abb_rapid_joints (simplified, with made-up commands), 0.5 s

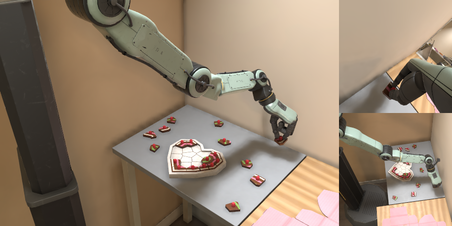R joints -14 38 39 -37 -64 77, 760 66 898, 0 0 -100, 64 -77 0, 1, tips 19 40 149, 22 68 150, 8 53 80, -13 50 72. Torso joints 823. Camera -115 -803 1719, 35 78 -52, 90 -43 -4
MoveAbsJ [-14.1,38.2,38.7,-36.9,-64.2,77.0], v10, fine, tool0;
g_MoveTo 1.3;
Set_thumb [19.2,40.3,148.7];
Set_index [21.8,68.3,150.4];
Set_middle [8.2,53.1,79.7];
Set_ring [-13.4,50.1,71.5];
Set_torso [822.6];

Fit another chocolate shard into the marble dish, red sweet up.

MoveAbsJ [-13.7,26.0,59.8,-29.2,-61.3,54.5], v200, fine, tool0;
g_MoveTo 0.0;
Set_thumb [21.2,45.8,147.7];
Set_index [22.5,63.1,148.7];
Set_middle [8.1,52.7,79.8];
Set_ring [-13.4,49.9,70.9];
